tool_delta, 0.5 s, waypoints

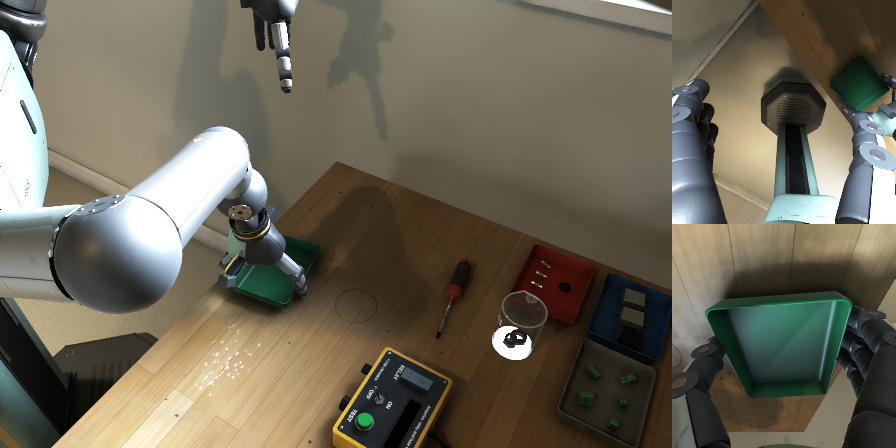R -125 754 629, 7 98 16, -92 0 39, 104, tips 0 -64 145, 23 58 146, 0 58 147, -23 58 146. L -103 481 887, 0 100 0, 22 0 -97, 126, tips 0 76 145, 23 -74 147, 0 -74 147, -23 -74 147. Camera 776, -1 70 71, 100 1 0

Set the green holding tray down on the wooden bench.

R500500500500500500517t500490499i500511500m500510500r500511500 L500500500500500500500
